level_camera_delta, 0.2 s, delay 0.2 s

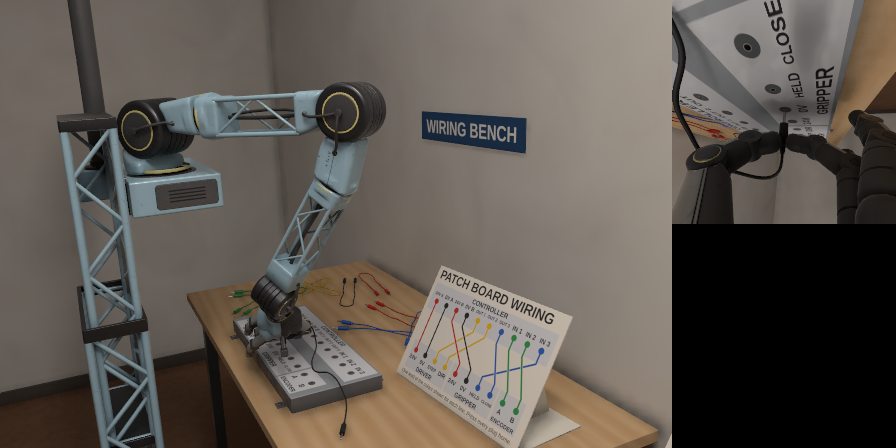R -177 681 1511, -4 70 72, -99 4 -10, 4, tips 0 -15 159, 30 93 177, 0 12 160, -30 93 177. Base. Camera 765, -1 24 97, 100 5 0

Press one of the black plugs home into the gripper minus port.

R500509499500500500496t500510494i500500500m500488493r500500500 B500500500
